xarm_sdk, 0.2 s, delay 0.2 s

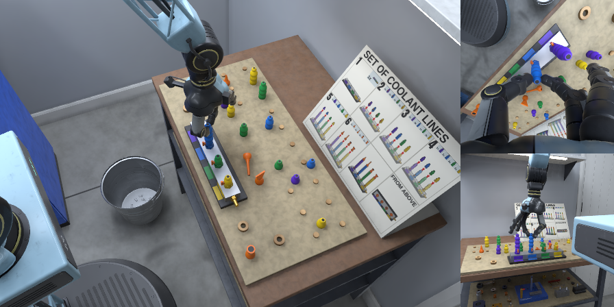R 593 118 148, 4 4 -100, 82 57 5, 13, tips 0 -20 175, 30 101 174, 0 16 177, -30 100 173. Base. Camera 298 -450 957, 30 47 -83, 84 -54 0
arm.set_servo_cartesian([592.9, 117.5, 148.2, 177.1, -0.5, 124.9])
arm.set_gripper_position(74)
arm.move_thumb(0.0, -20.2, 174.9)
arm.move_index(30.3, 100.9, 173.6)
arm.move_middle(0.0, 16.3, 176.9)
arm.move_ring(-30.3, 100.3, 173.3)
base.move(0.0, 0.0, 0.0)

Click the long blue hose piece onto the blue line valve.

arm.set_servo_cartesian([598.8, 119.5, 166.1, 177.0, -0.5, 126.6])
arm.set_gripper_position(120)
arm.move_thumb(0.0, -26.0, 175.0)
arm.move_index(30.3, 104.6, 171.3)
arm.move_middle(0.0, 21.8, 176.8)
arm.move_ring(-30.3, 104.4, 171.2)
